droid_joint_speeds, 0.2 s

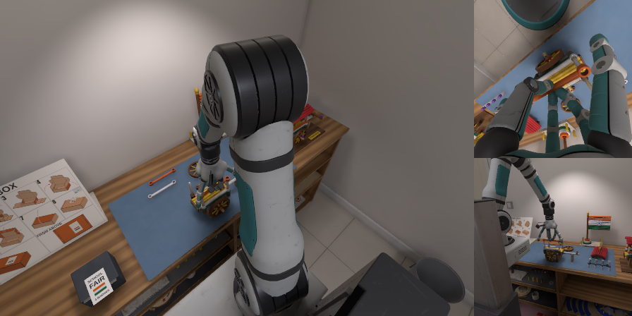R joints 17 13 131 -1 37 -17, 431 -119 193, 0 -1 -100, 100 0 0, 8, tips 0 -12 147, 90 -29 145, 7 10 147, -7 10 147, -89 -29 145. Torso joints 742. Base. Camera 2 135 887, 51 -43 -74, -65 -76 0

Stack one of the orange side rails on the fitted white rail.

[0.00, 0.08, 0.01, 0.00, -0.09, 0.00, 1.00, 0.000, 0.000, 0.000, 0.000, 0.000, 0.000, 0.000, 0.000, 0.000, 0.000, 0.000, 0.000, 0.000, 0.000, 0.000, 0.000, 0.000, 0.000, 0.00]
